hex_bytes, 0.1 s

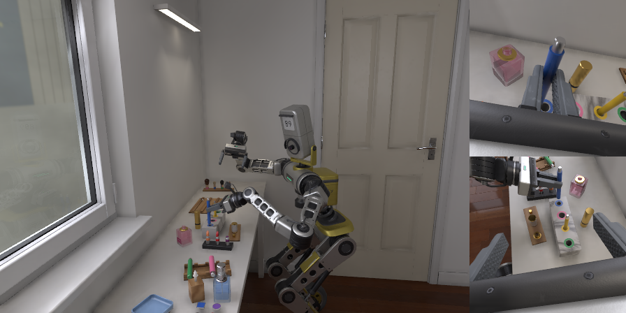R -28 380 1592, -24 57 -79, -97 -14 19, 110. L -131 534 1361, -91 36 22, 23 0 97, 13. Base. Camera 678, -1 21 98, 100 3 0

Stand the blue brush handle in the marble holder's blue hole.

8008008008008008000007D5828812800800800FF4800800800
